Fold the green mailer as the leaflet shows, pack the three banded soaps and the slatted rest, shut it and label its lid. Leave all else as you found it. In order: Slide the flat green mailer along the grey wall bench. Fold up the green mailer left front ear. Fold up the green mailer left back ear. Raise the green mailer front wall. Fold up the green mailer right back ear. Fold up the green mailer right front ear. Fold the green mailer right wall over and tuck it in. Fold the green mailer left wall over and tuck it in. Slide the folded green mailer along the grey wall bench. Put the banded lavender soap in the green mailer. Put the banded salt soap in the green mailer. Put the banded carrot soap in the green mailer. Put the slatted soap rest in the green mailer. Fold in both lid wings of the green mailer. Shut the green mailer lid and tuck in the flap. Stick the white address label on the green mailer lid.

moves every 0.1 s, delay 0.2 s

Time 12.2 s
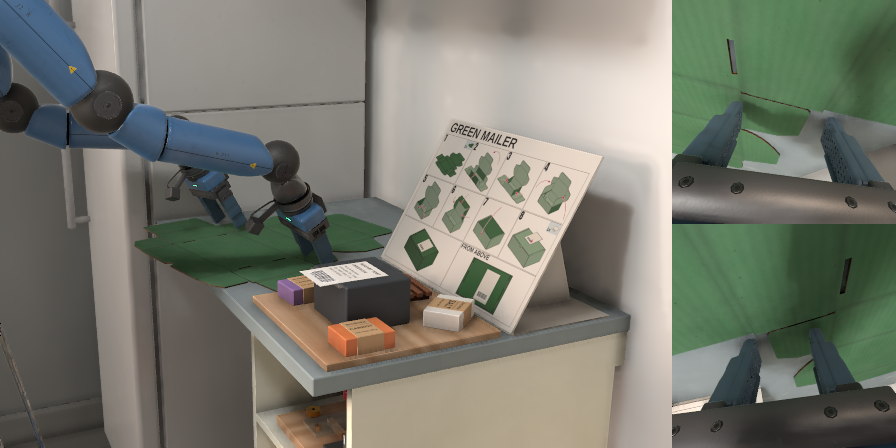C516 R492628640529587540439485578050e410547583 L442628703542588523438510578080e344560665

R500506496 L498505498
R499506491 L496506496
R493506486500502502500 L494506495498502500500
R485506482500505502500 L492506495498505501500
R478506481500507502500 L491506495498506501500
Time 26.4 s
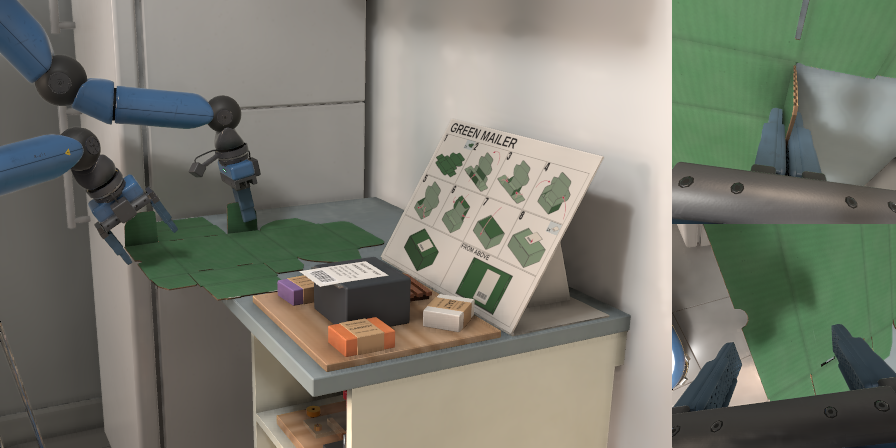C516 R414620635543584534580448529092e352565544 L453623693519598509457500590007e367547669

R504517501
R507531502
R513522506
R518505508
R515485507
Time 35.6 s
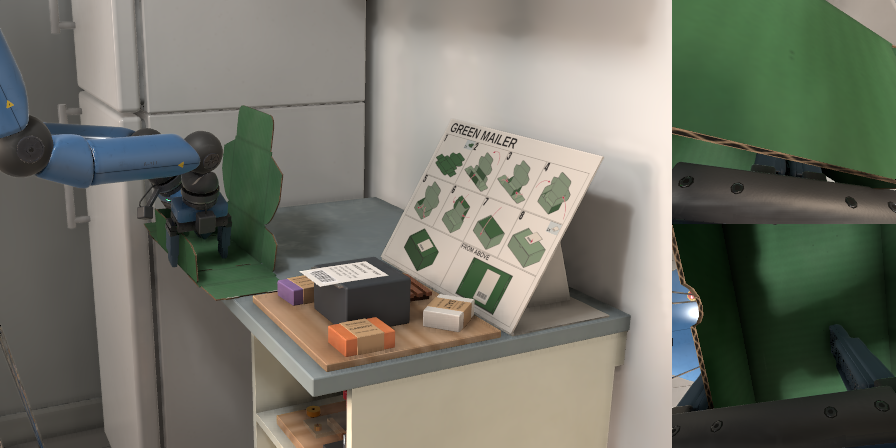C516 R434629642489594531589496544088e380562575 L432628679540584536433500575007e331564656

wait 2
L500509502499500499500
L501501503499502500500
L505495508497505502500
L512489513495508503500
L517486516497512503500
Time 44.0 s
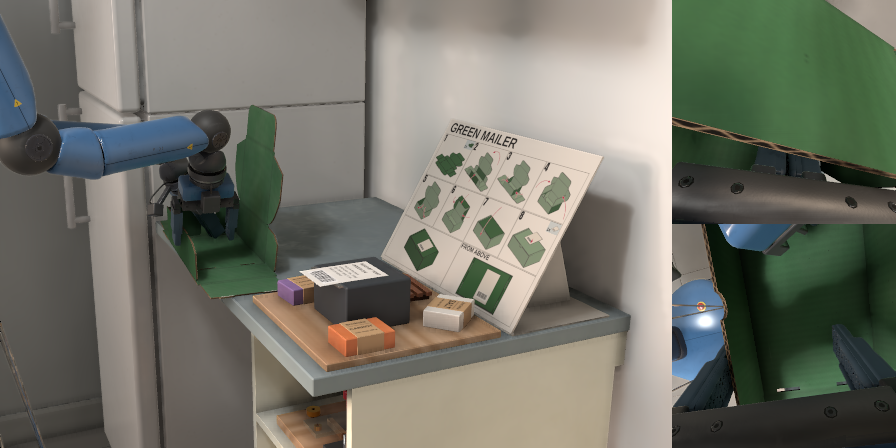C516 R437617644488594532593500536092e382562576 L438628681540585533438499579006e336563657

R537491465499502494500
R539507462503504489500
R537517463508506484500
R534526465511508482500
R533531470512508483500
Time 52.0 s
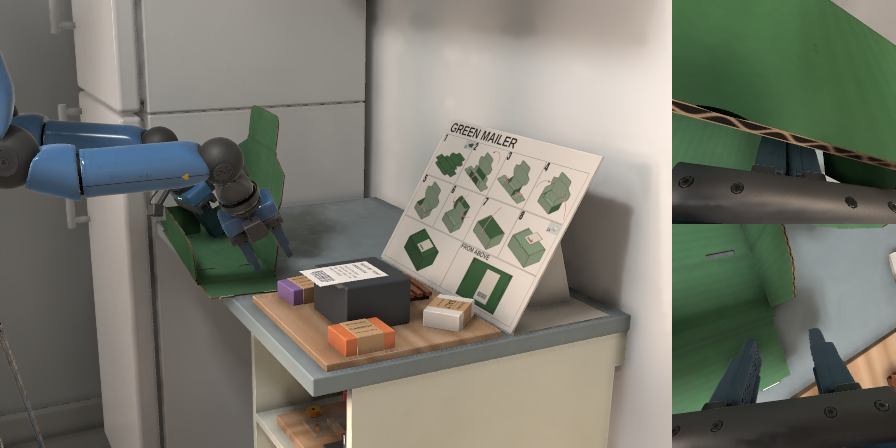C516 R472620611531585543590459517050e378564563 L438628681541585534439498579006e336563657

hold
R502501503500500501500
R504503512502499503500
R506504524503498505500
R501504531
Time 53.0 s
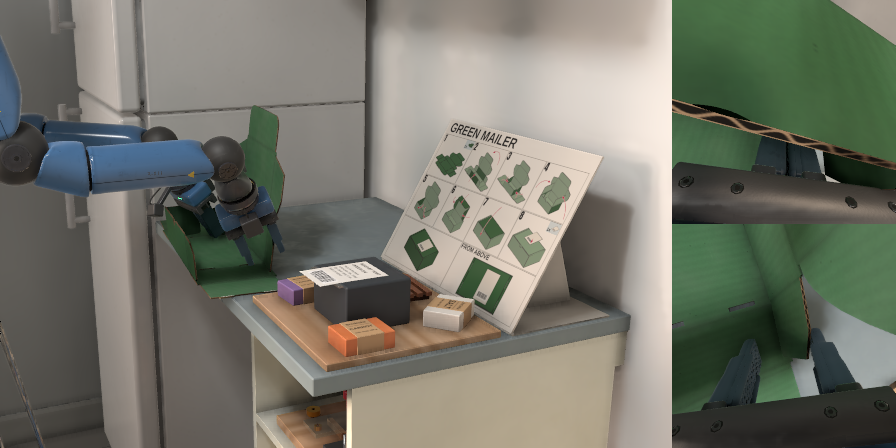C516 R466621624525585547592464517050e380564567 L438628681541585534438498579006e336563657

R472503513492495511500
R478502519494495510500
R485501524496496508500
R491500528498498506500
R499500529499499504500
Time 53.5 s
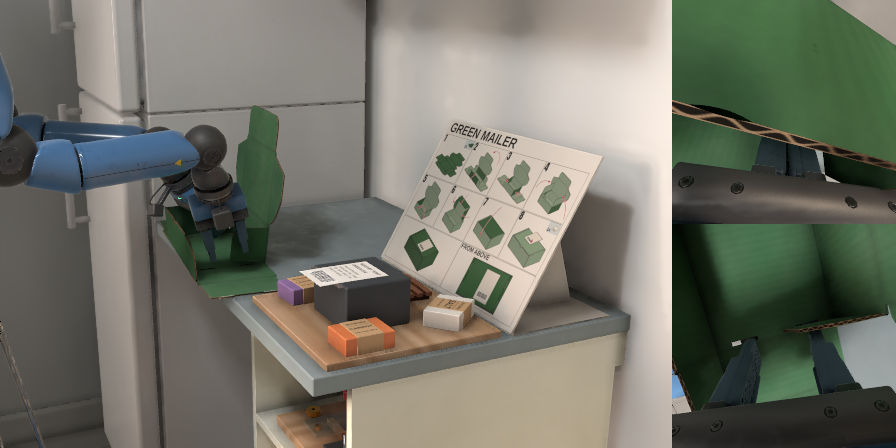C516 R449622630508592538594480527050e376564567 L438628681541585534438498579006e336563657

R506501528
R512501524
R514501519
R510501512
R504499505500500500503
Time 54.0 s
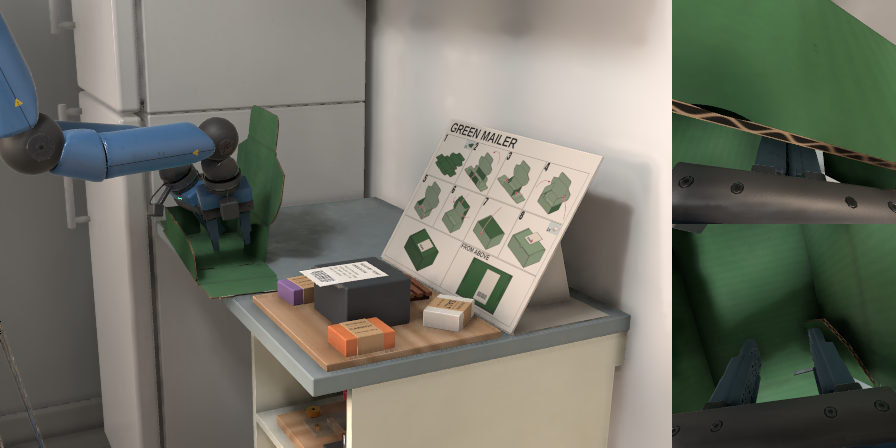C516 R450622644503593537595485529049e384561575 L438628681541585534438498579006e336563657

R494490495
R486479488499500500505
R486474481494498502500
R493474477488497504500
R507484474481498504500
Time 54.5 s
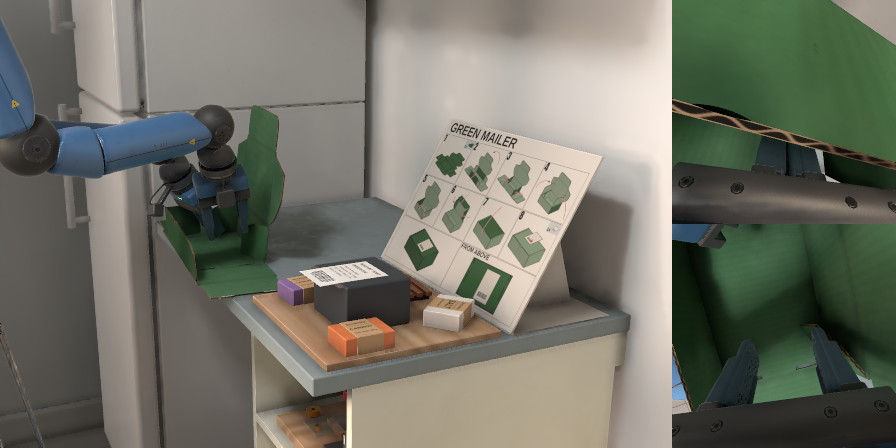C516 R447615642503593535595486529054e382562575 L438628681541585534438498579006e336563657

R516496474479498503500
R513501484486499502500
R506501495
hold
hold
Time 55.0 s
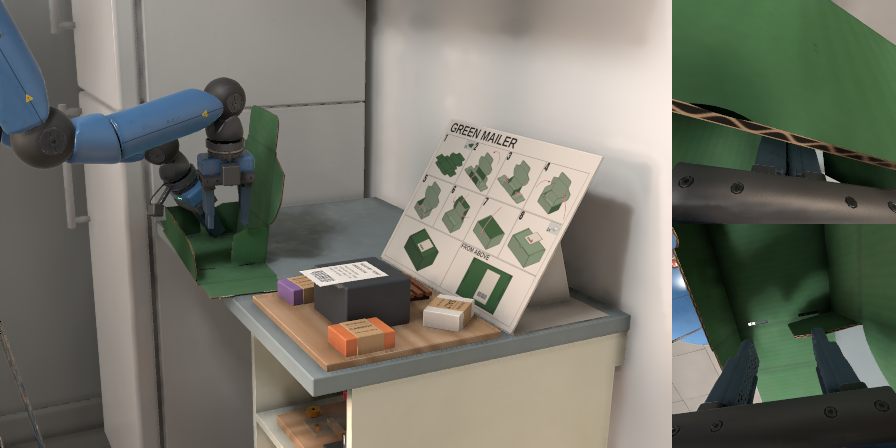C516 R450609630498600509594499534054e387560578 L438628681541585534438498579006e336563657

hold
hold
R503502502
R504502502
hold
hold
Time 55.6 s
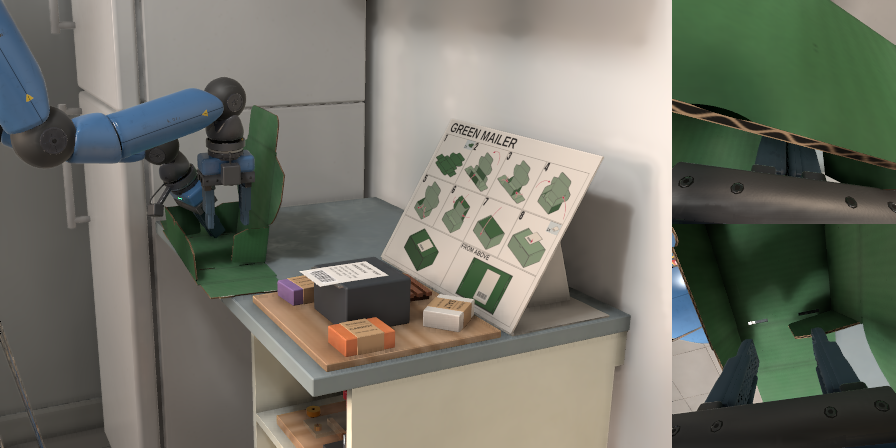C516 R450609630498600509594499534054e388559578 L438628681541585534438498579006e336563657

hold
R504506502
R505511502
R504510502
R502507501
R500506500
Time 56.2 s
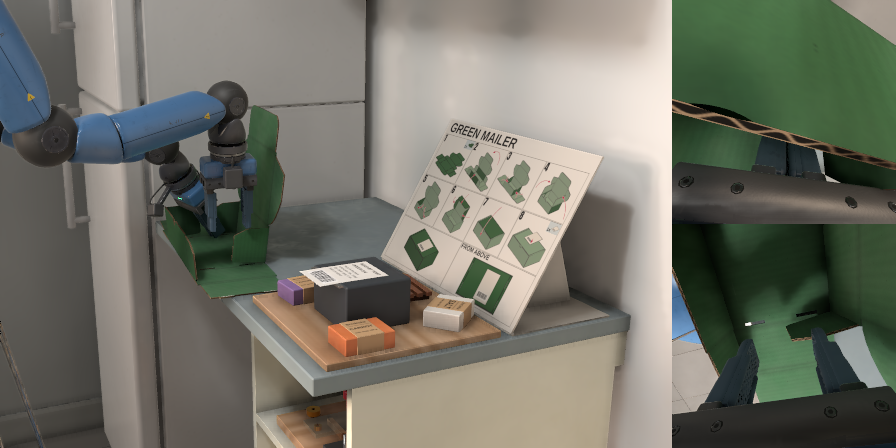C516 R451611630498600509594499534054e388559579 L438628681541585534438498579006e336563657

R498506500
R496507499
R495507498
R495507498
hold
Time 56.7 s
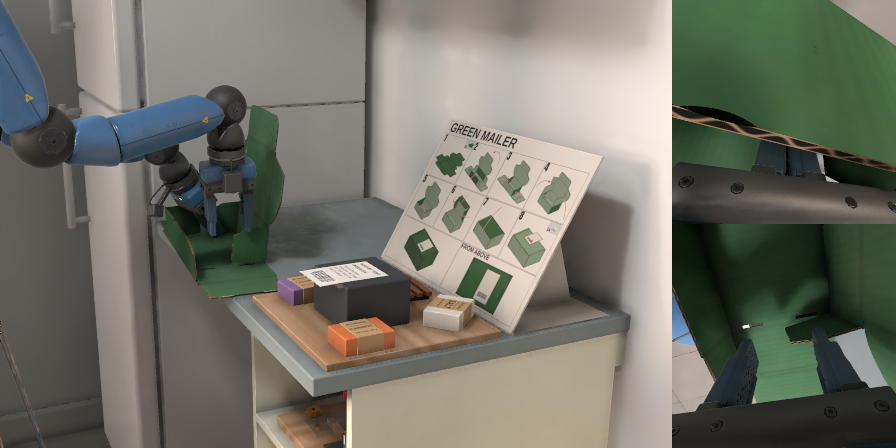C516 R451612630499600510594497534056e387560578 L438628681541585534439498579006e336563657

R496507499498499503500
R497507499
hold
L502512502498499497509
hold
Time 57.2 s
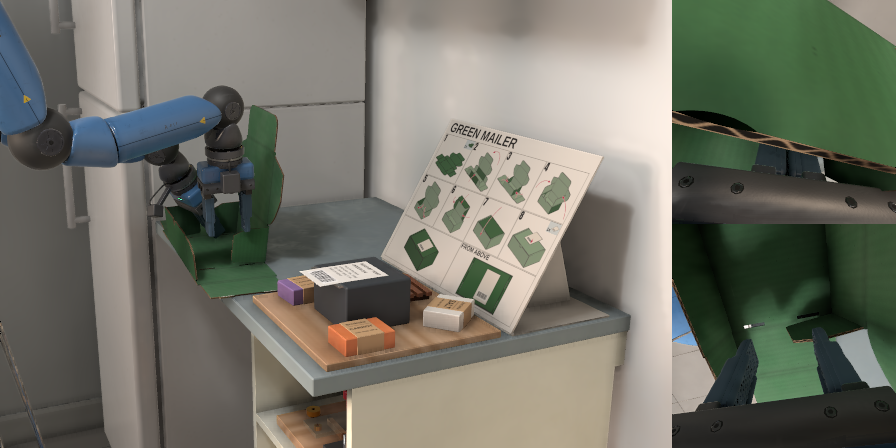C516 R450613630500600510594497535056e386560578 L438628681541585534439497579006e336563657

hold
L503511502
L504511503
hold
L504511503499500497509
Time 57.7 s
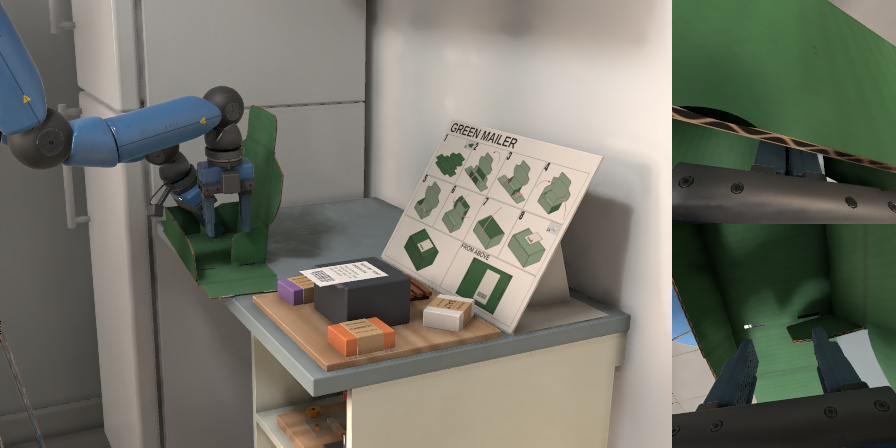C516 R450613630500600510594497535056e386560578 L438628681540585534439498579007e336563657

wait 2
R497507498 L505510503500500495500
R496508498 L505509504501500494500
R496509498 L506508504501499493500
R495510498 L507507505502499493500
L506509504501499494500
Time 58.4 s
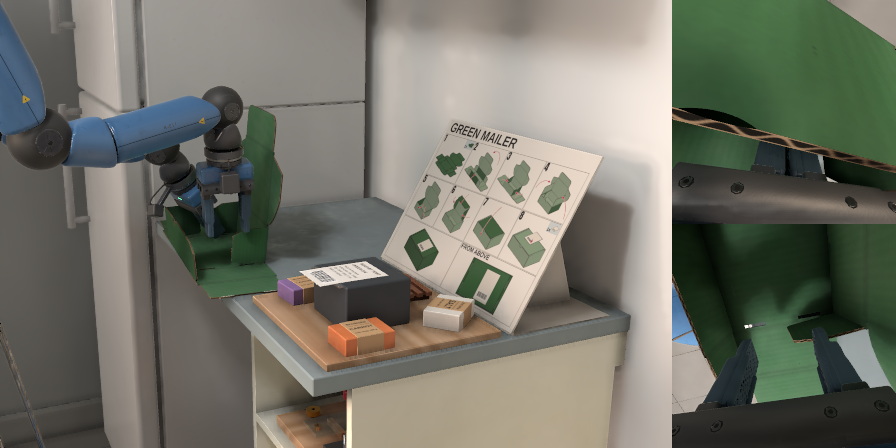C516 R450613630500599510594496535056e386560578 L438628681540585534439497579007e337563657

L505510504499499496500
L505511504
hold
hold
R496511498
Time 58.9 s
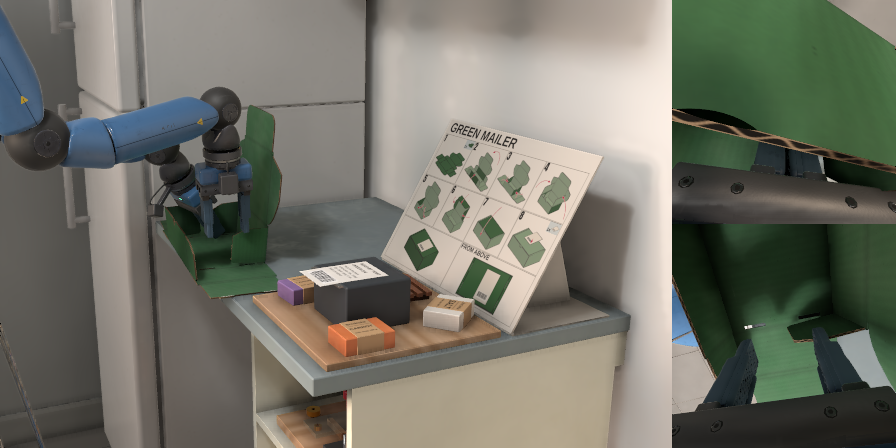C516 R450613630501599510594495535057e386560577 L438628681540585534439497579007e337563657

R496513498
R496514498
R496515498
hold
R496515497
hold
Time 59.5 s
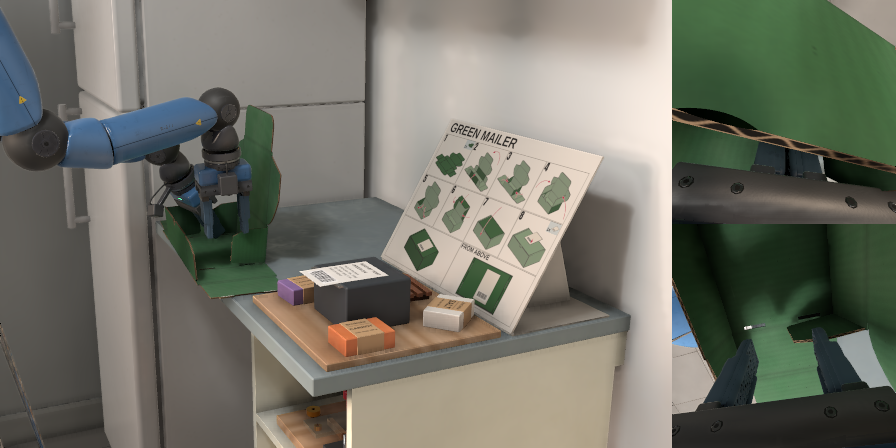C516 R449613630502599511594494535056e385560577 L438628681540585534439497579007e337563657

hold
R497515498 L505511503499499496490
R497514498
R497512499
R498508500 L504511503
R499503500
R500498500499498504500 L503511503
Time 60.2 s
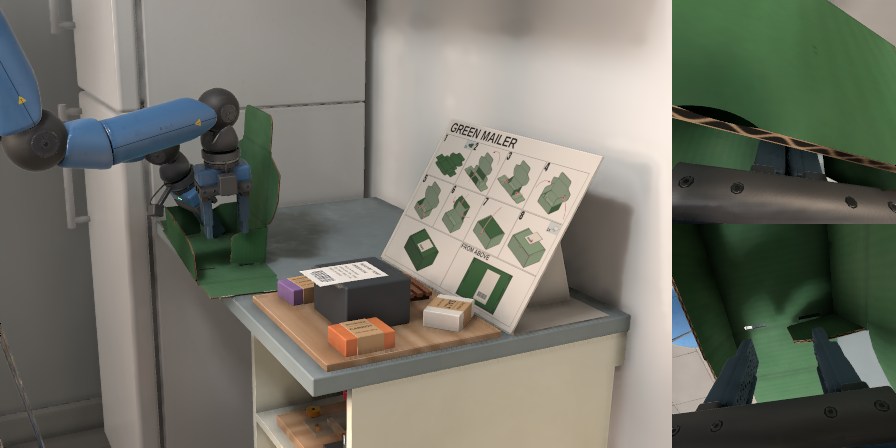C516 R449613630502599511594495535056e385560577 L438628681540585534439498579007e337563657

R496491494503486500500
R491485488506473495500
R486490483501468491500
R484497480495469488500
R482501478492469486500
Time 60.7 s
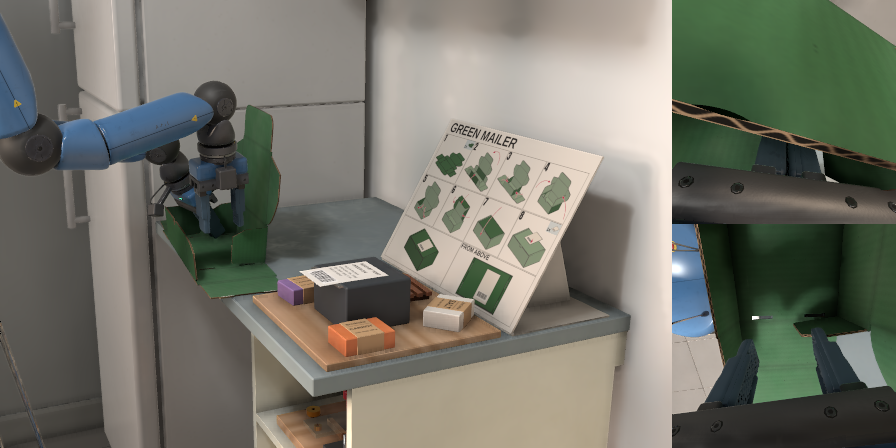C516 R447609627501599515584491554054e382562574 L438628681540585533438498579006e337563657

R482502477492468486500
R483502475492468489500
R486503475492468493500
R490507475492466496500
R495513477492465499500
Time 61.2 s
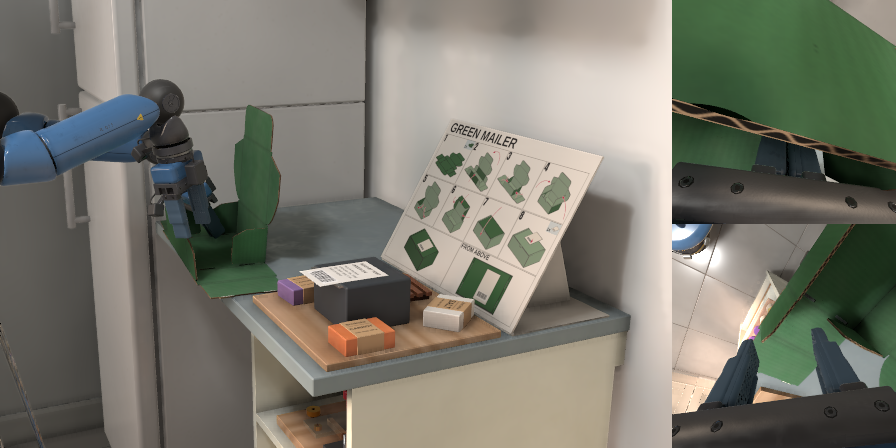C516 R436607614519598509534485593054e364566561 L438628681540585533438498579006e337563657

R503523486492466501500
R508531494492468502500
R507521499495480502500
hold
R502501502
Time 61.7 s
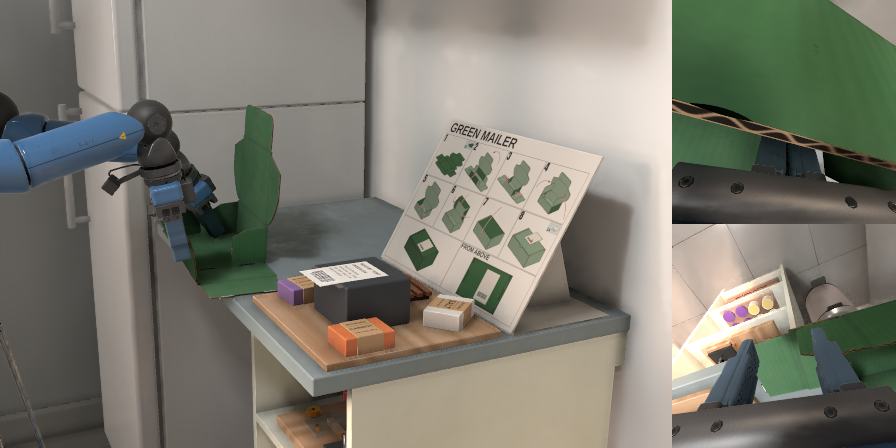C516 R434617604516598506470499596054e358566557 L438628681540585533438498579006e337563657

R502501502500500500500
hold
R505502502
R518505508
R530507516
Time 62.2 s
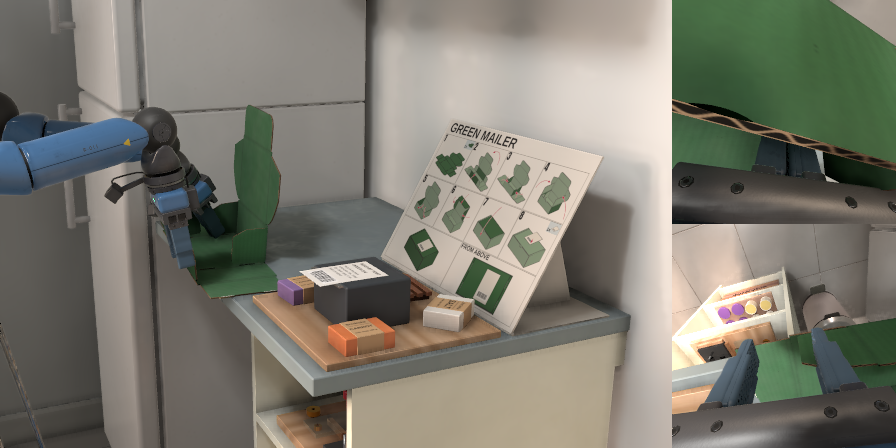C516 R434618603515599506465500594054e358566557 L438628681540585533438498579006e337563657

R531506525499500502500
R526504532498500503500
R513502537499500502500
R501502538500500501503
R491502534500500501503
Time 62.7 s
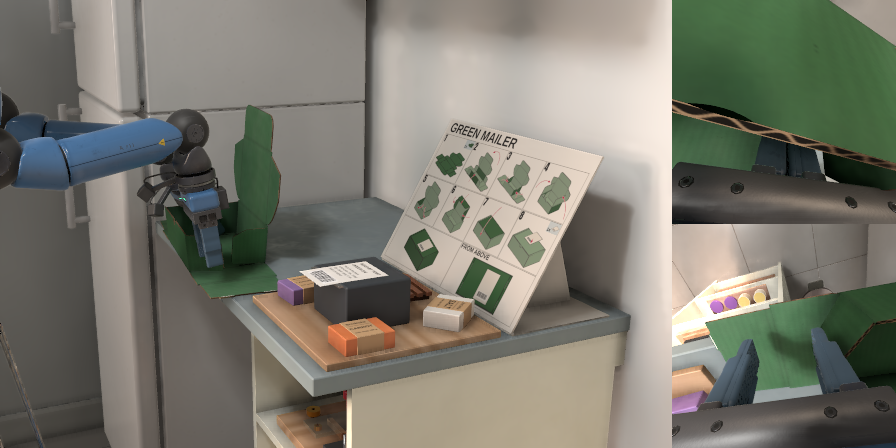C516 R446620613513599505465500594054e372565567 L438628681540585534438498579006e337563657

R486501529500500500503
R483501521
R484501515
R490502508
R498498503
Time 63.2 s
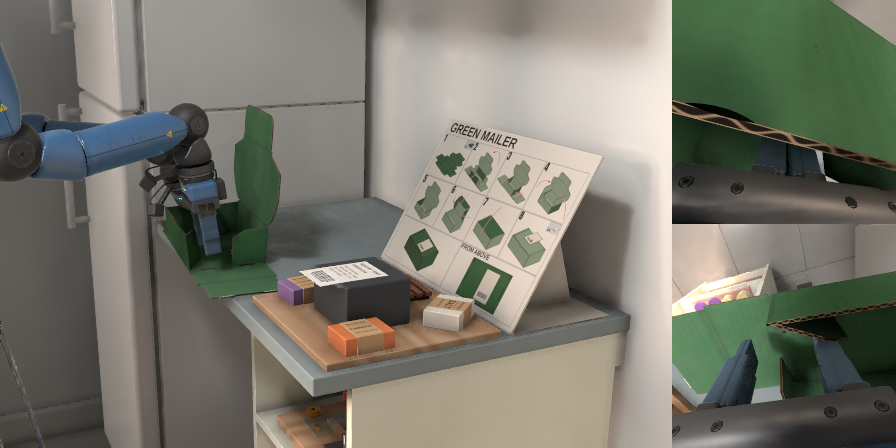C516 R440620630512599505465500594057e375564573 L438628681540585534438498579006e337563657

R509482496501500497500
R517467488503500493460
R516473474506500487460
R511486460507500481467
R506497452508500477500
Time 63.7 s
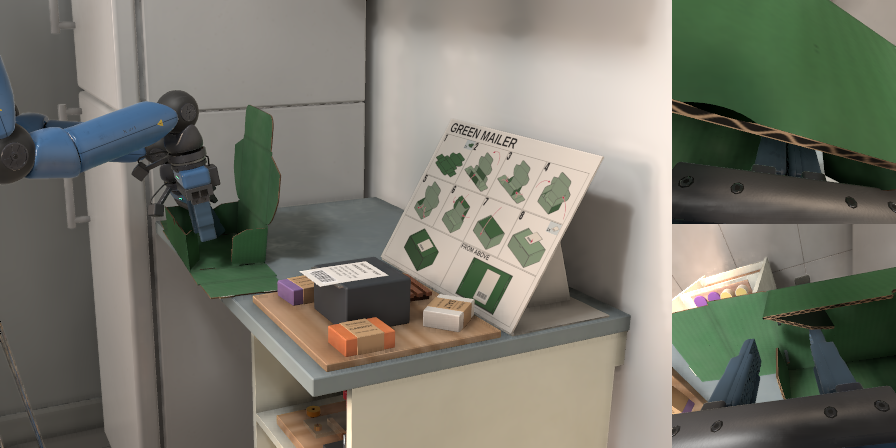C516 R440612629518598507465500594043e373564571 L438628681540585534438498579006e337563657

R503506451508500477500
R497520456508501479500
R491534463507501481500
R488543472504500486500
R489544482503500491500
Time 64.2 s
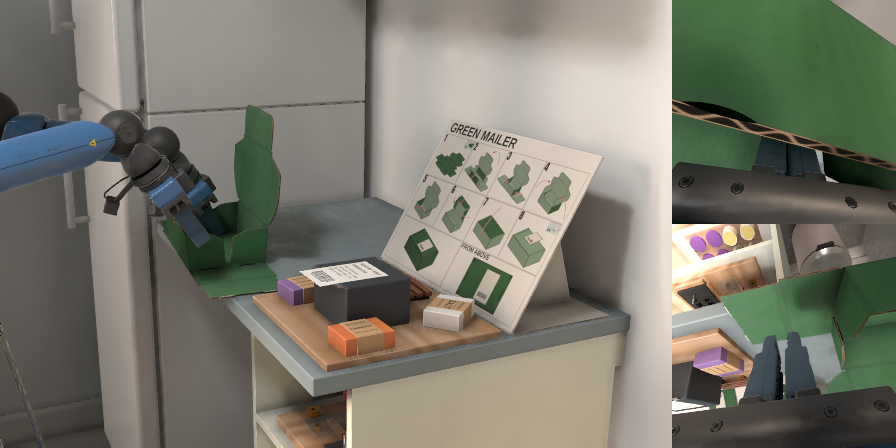C516 R442612604554582521465499594010e345565548 L438628681540585534438498579006e337563657

R494529491
hold
R501502501
hold
R502505501
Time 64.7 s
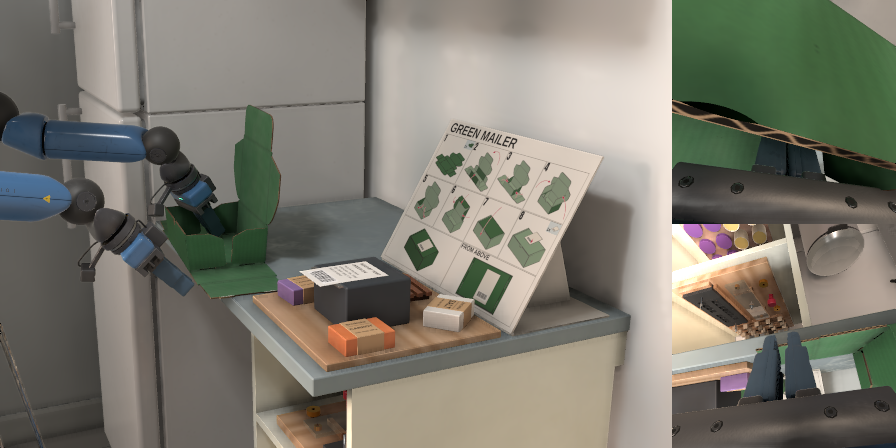C516 R437628595566571525465499594010e333561543 L438628681540585534438498579006e337563657

R507522502
R513538505 L502512503
R523533509 L502513503499500497500
R530520512
R525508510
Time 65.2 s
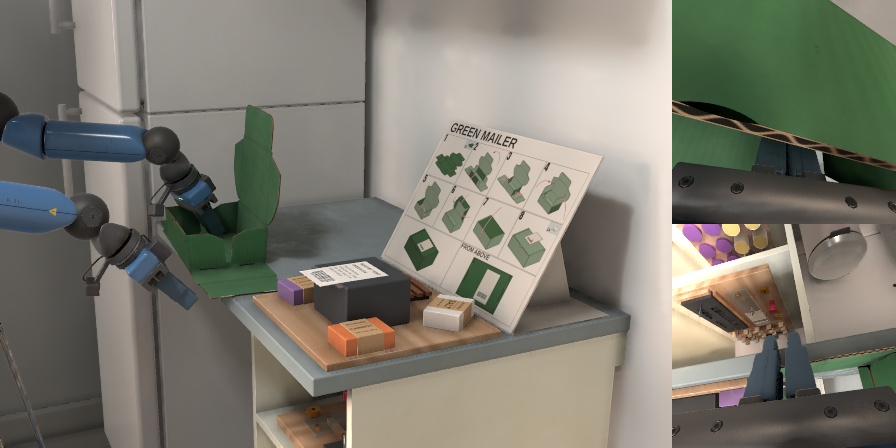C516 R439636596566571525465500594010e337563545 L438628681540585534438498579006e337563657

R515498507499500500503
R507486504
R504475502500500500517
R503463501
R503453503500500501534
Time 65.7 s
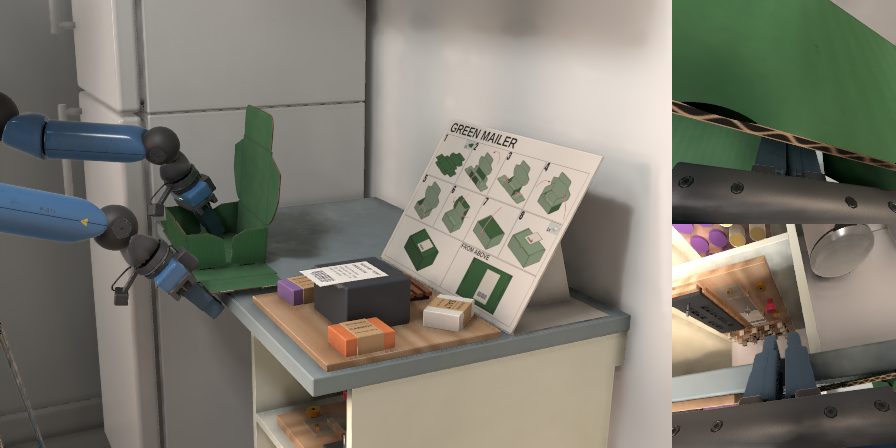C516 R449638600566571524465500594010e346565551 L438628681540585534438498579006e337563657

R502449509
R499450516500500500524
R494457527500500501500
R491465537499500503500
R488477544497500508500
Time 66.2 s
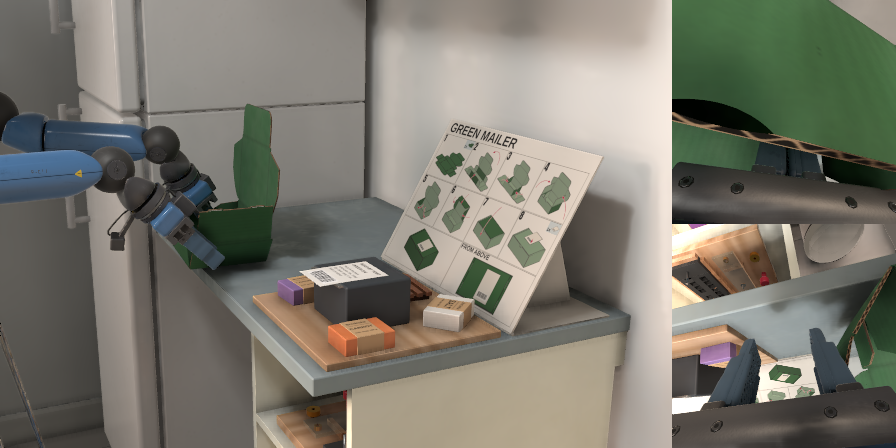C516 R448613603566571525465500594058e342564547 L438628681540585533438499579006e337563657

R486488545495500514500
R492495530496500511500
hold
R501502504
L502514502
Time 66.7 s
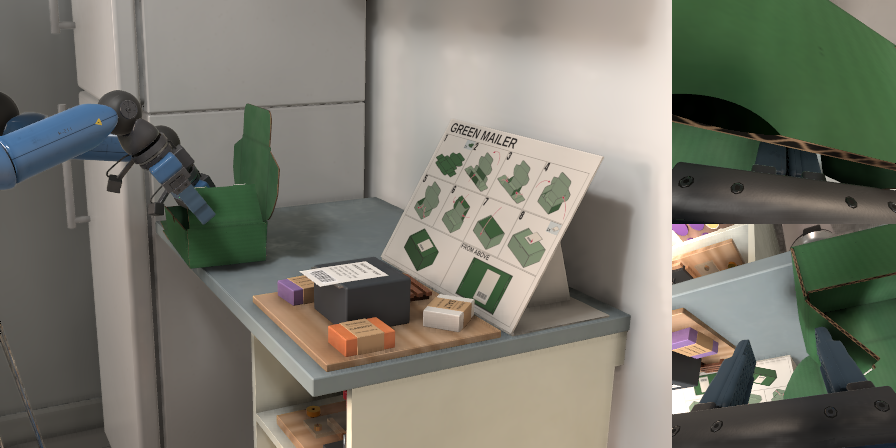C516 R441602621555581520465501594061e355566553 L438628681540586532438499579006e337563657

hold
hold
R504509513498499507508
R507517522496500513507
R510522525496500512500
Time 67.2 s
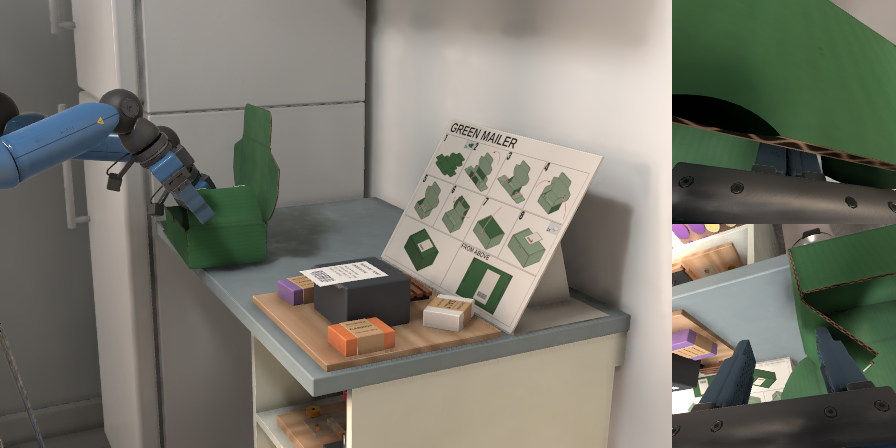C516 R441602622554582520465500594062e355566553 L438628681540585533438498579006e337563657

R511525522497500508500 L502513503498500497500
R512526517499500504500
R514526513500500501484
R517527510501500498500
R520527508501500495500
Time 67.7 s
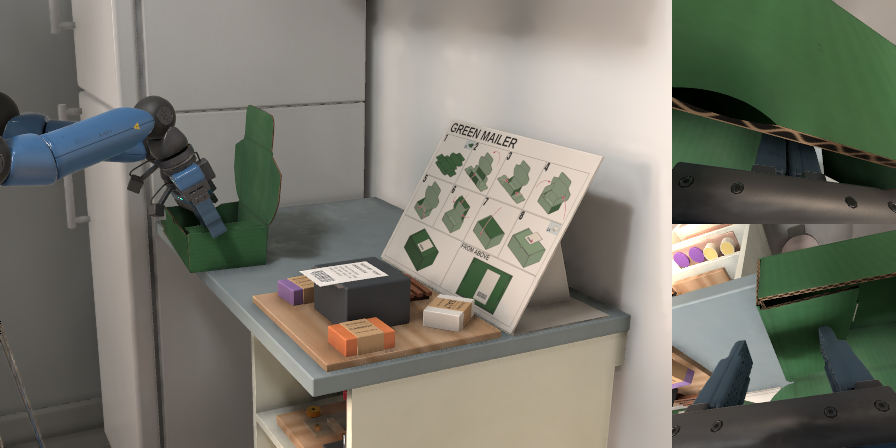C516 R445613632540590515465500594068e367566566 L438628681540585534438498578006e337563657

R522525506502501494500
R522522504502501493469
R517514500501500495500
R511506496500500498461
R508501496498500499500
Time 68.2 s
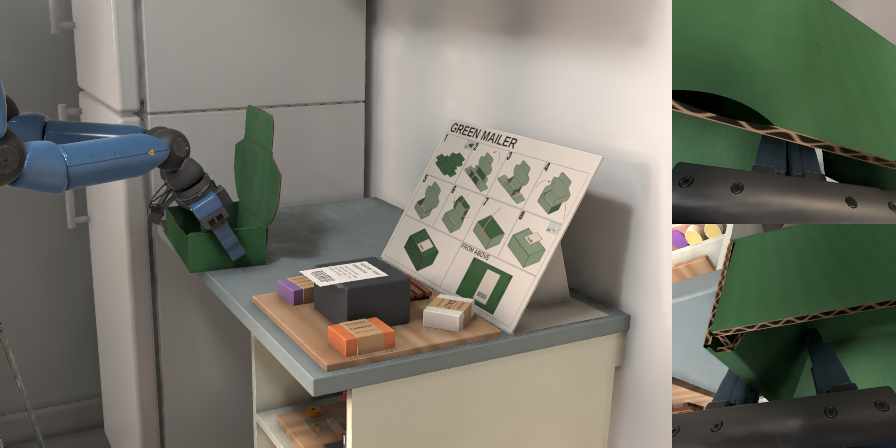C516 R454625635547586518465500594039e371565569 L438628681540585534438498578006e337563657

R508499494495500498500
R509498491 L501514504
R510497488495501498500 L500514506
R510499489
R509500490
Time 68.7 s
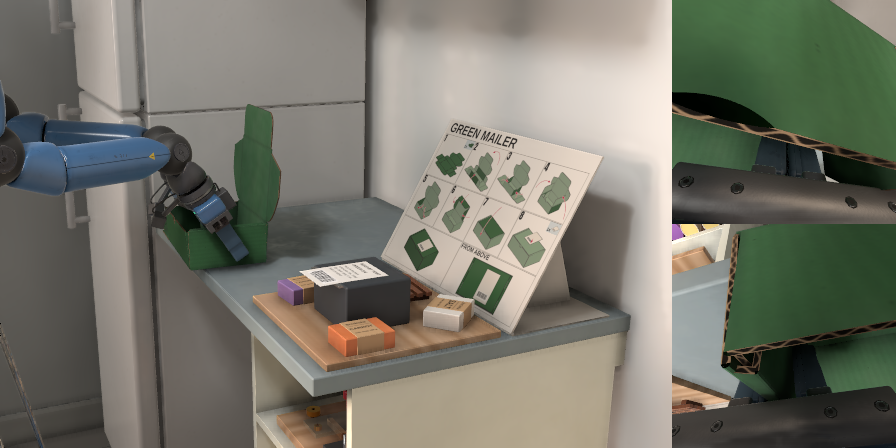C516 R455625634548585519464499593020e370565569 L438628682540585532438500578006e337563657

L500514506
hold
hold
hold
R509500489 L500514506
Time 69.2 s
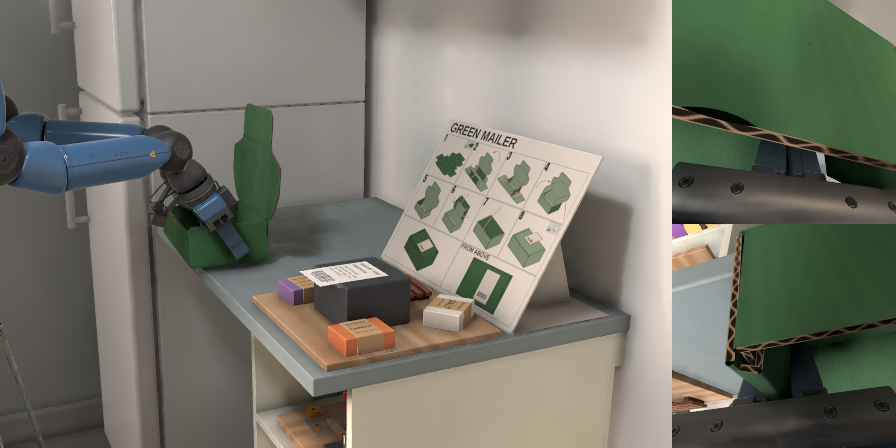C516 R456624634549585518464501593017e370565569 L438628682541586532438500579006e336563657

R509498488
R509497486 L500514506
R509497486
R509498486
hold
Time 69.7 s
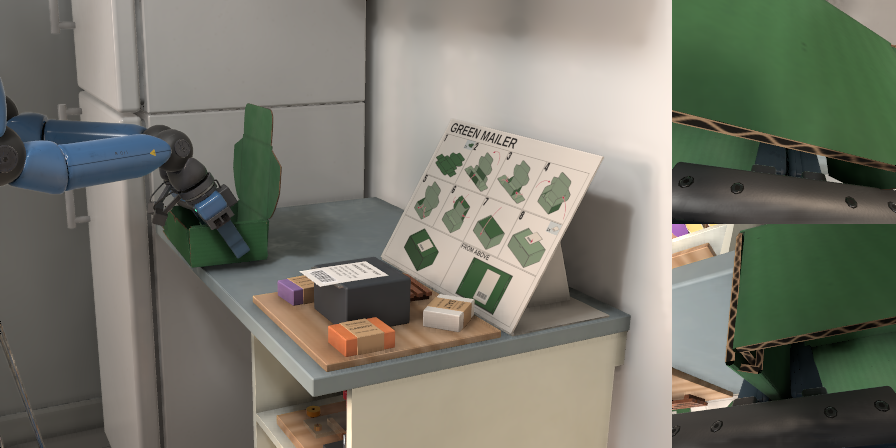C516 R456623634549585517464502593016e371565569 L438628682541586531439501579006e336563657

hold
hold
R503505494500500500496 L498514507502498499497
R503512494501500501500 L499513505
R503514494 L500513504
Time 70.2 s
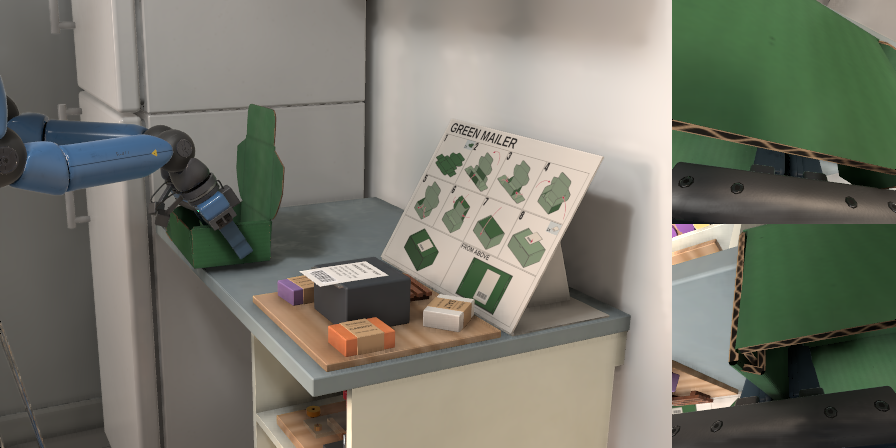C516 R458623631550585515465504594014e371565568 L439628681542586530440501580008e336563657

R502513495 L500512503
R502514496 L500512503
R502518496
hold
hold
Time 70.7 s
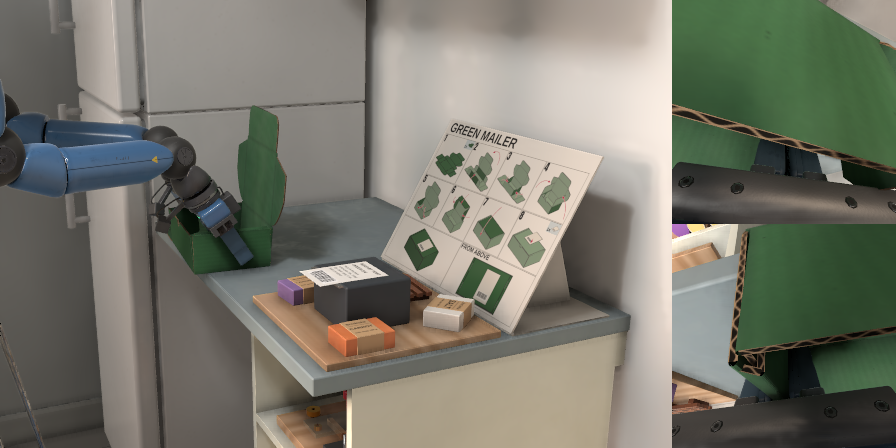C516 R458626631549585518464501593014e371565568 L439628681541585532439500580007e337563657

R502512497497500500490 L500513503498499502500
R502507497496500500500 L501513502496499504500
R503503495 L500513504497499504500
R505499492497500500500 L500513507
R506498489 L500513508
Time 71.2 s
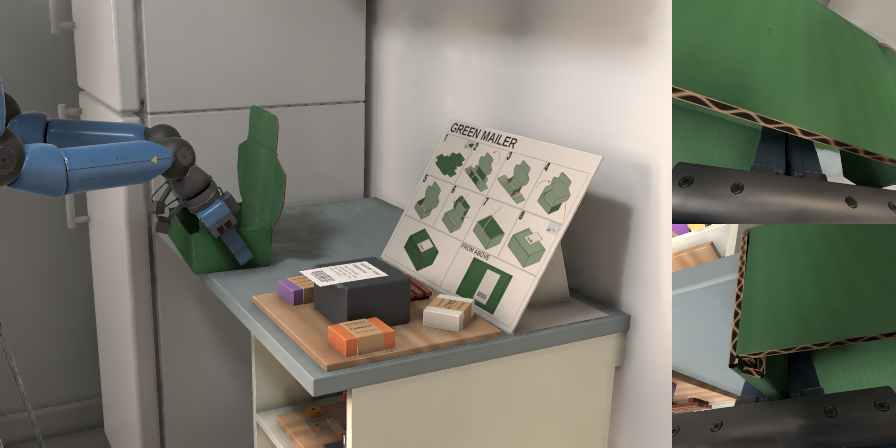C516 R458626631550585518464502593014e371565568 L439628681540587529440501580007e338563658

R507497487 L500513509
R506499486
hold
hold
hold
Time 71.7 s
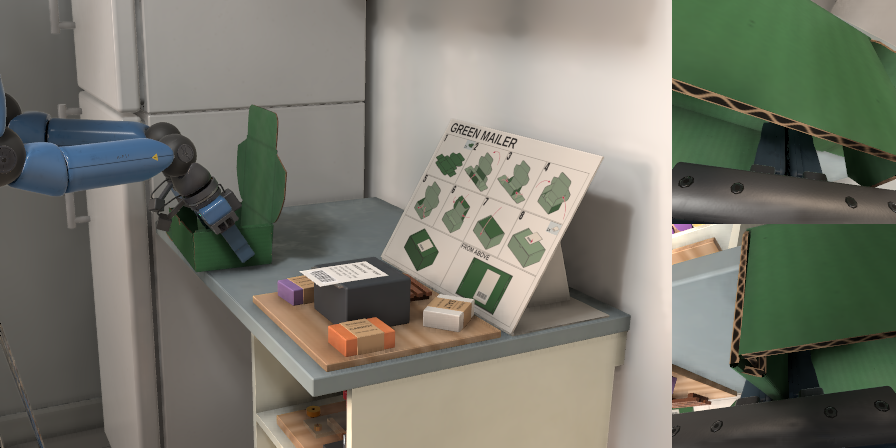C516 R459625631550585517464503593013e371565568 L438628681540588526440504580007e337563658

hold
R504504489499501500506 L499513509
R504508490 L499513508
R504511491 L499513507
R503512493498501500500 L499513506
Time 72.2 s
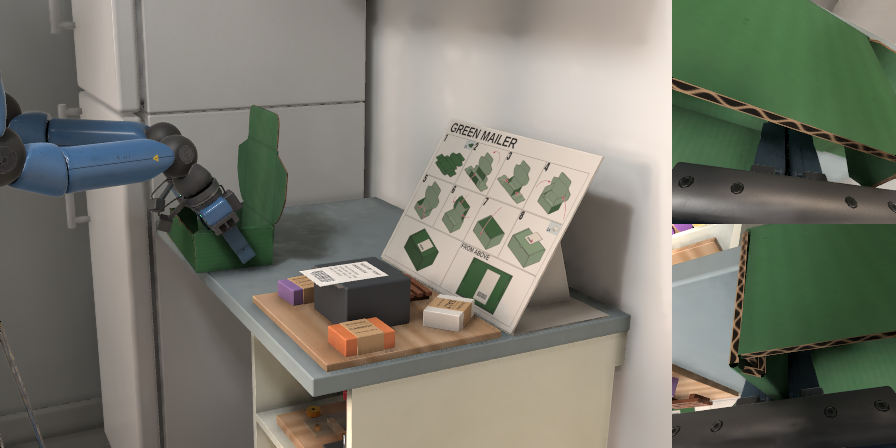C516 R459625630550585517464502593013e371565568 L439628681540588526441504580007e338563658

R503516493498500500506
R503519493 L499512505
R503520493 L499512504
hold
hold
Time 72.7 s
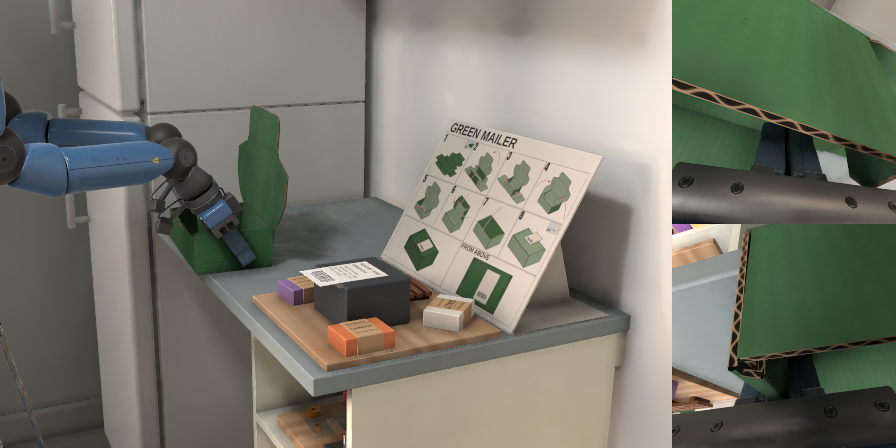C516 R459626630550585517464502593015e371565568 L439628681540588527441503580007e338563658

R501514496500500502490 L499508501501498503507
R500510499501499502500 L499504499501499503500
R500507500501499502500 L498501499
R501506500 L498498500
L499492499
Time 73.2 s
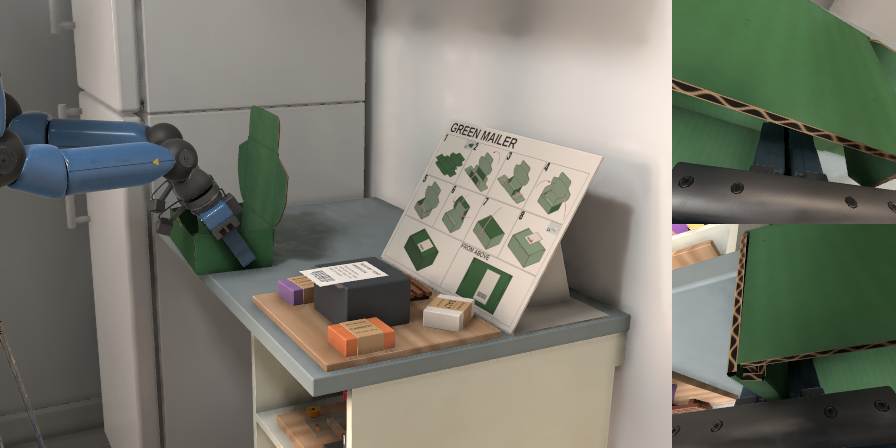C516 R459626630549585519464500593014e371565568 L439628680539588527441502581013e338563658

L501484498500499500504
L502470498
R501505500 L500458499501501500500
R501504500 L492461503503506497500
R501502500 L482472508505510493492
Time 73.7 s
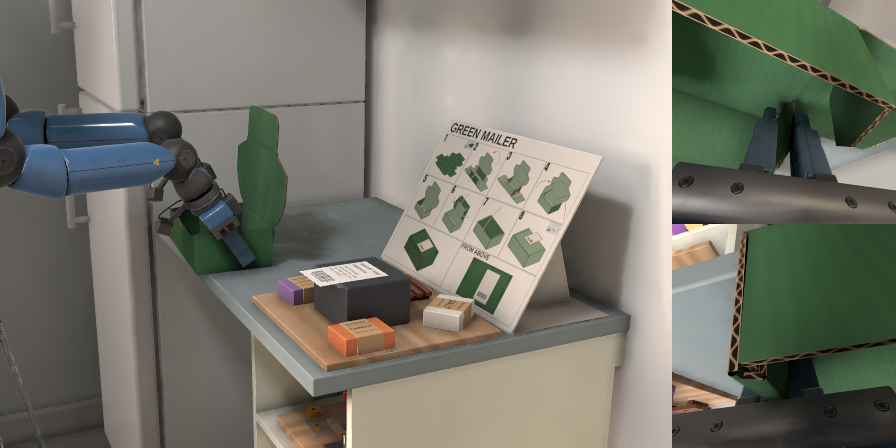C516 R459626630549585519464500593013e371565568 L438620679538588528440501580019e337563657

R499502502499498501500 L467486515504509493500
R495501505500497501500 L455498521503506495500
R492501506500496501500 L451503521503505496500
R491501506500495501500 L452504519503504496500
R490501506500495501500 L453506517503503496500
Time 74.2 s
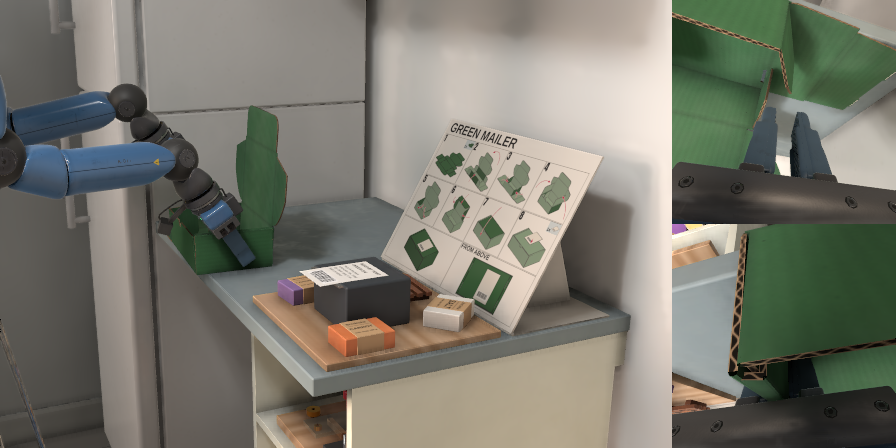C516 R458626631549585520462500593013e370565567 L424607685550582527451501587018e316566656

R490501505500496501500 L455510514503502495500
R493502503499497501500 L458520512503501494500
R497504501498498500500 L461531510503500494500
R497508500496499500500 L469540506503500494500
R496511500495499499500 L479542503503500495500
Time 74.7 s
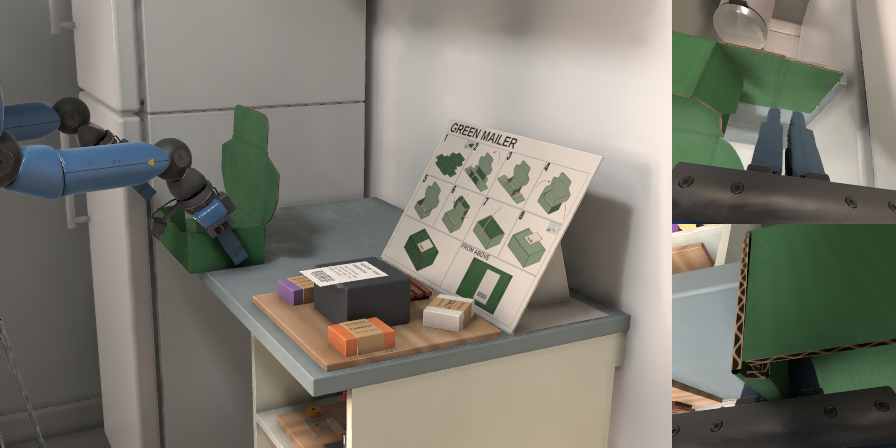C516 R455626634547585522456501590013e369565567 L399612694559576528456501590010e291563646

R496512500 L490528501
hold
L501502502
hold
L502504502
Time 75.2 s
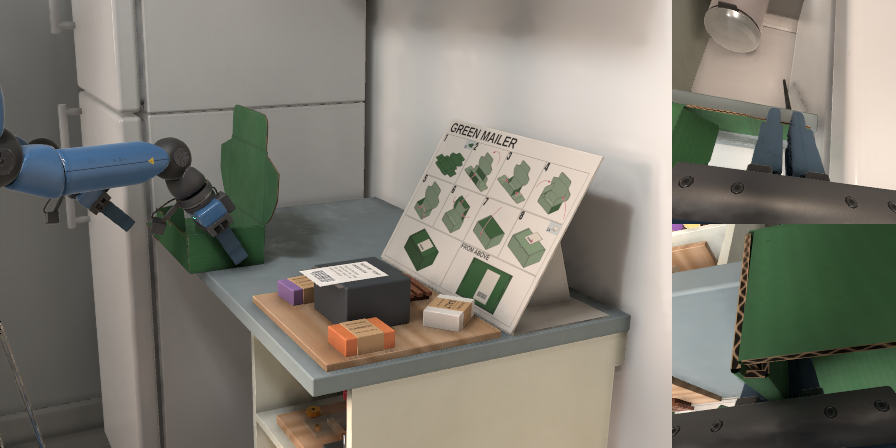C516 R455627634548585521456503590014e369565567 L389628695564570531456500590010e286560640

L508520503
L515536506
L524533512
L530520515
L523507512
